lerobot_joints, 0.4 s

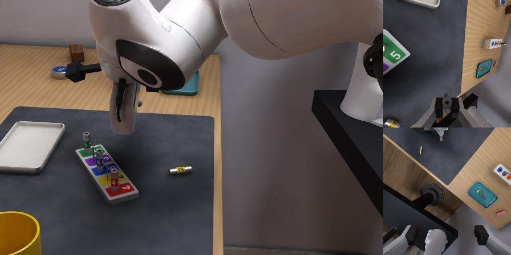R joints 49 -28 -35 138 -6 59 -192, 490 -250 306, 5 20 -98, 52 -84 -15, 80. L joints -15 60 59 93 -24 36 30, 658 -74 107, -5 -57 -82, -12 -81 57, 11. Camera 627 771 485, -8 -88 -46, -100 8 4
{"right_j1.pos": 49.0, "right_j2.pos": -27.8, "right_j3.pos": -34.9, "right_j4.pos": 138.4, "right_j5.pos": -5.9, "right_j6.pos": 58.7, "right_j7.pos": -191.7, "right_grip.pos": 100, "left_j1.pos": -15.2, "left_j2.pos": 59.6, "left_j3.pos": 58.5, "left_j4.pos": 93.4, "left_j5.pos": -23.5, "left_j6.pos": 35.9, "left_j7.pos": 30.3, "left_grip.pos": 14}

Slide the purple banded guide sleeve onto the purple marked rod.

{"right_j1.pos": 49.0, "right_j2.pos": -27.8, "right_j3.pos": -34.8, "right_j4.pos": 138.4, "right_j5.pos": -6.0, "right_j6.pos": 58.7, "right_j7.pos": -191.6, "right_grip.pos": 100, "left_j1.pos": -19.2, "left_j2.pos": 57.6, "left_j3.pos": 56.5, "left_j4.pos": 98.5, "left_j5.pos": -36.9, "left_j6.pos": 24.3, "left_j7.pos": 12.7, "left_grip.pos": 0}
